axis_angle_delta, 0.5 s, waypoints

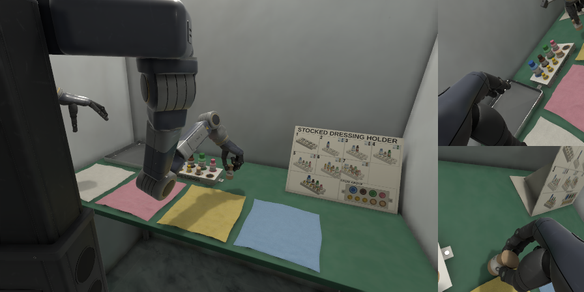R 429 -388 110, -2 5 -100, 28 -96 -6, 17, tips 15 30 124, 24 62 125, 7 62 125, -10 40 65, -21 39 59. L 432 173 289, 16 -20 -97, -60 76 -26, 96, tips 15 12 123, 21 -106 124, 4 -106 125, -13 -107 122, -28 -104 102. Base. Camera -436 -315 541, 93 -2 -36, -1 -100 3

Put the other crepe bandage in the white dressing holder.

right position: 5.7 7.6 -0.4; rotation: 0.38 0.09 -0.92 1.4; gripper: 1.4; thumb: 0.0 0.2 0.0; index: 0.0 -0.1 -0.1; middle: 0.0 0.0 0.0; ring: 0.0 0.0 0.0; little: 0.0 0.0 0.0
left position: 0.0 0.0 0.0
base: 0.0 0.0 0.0
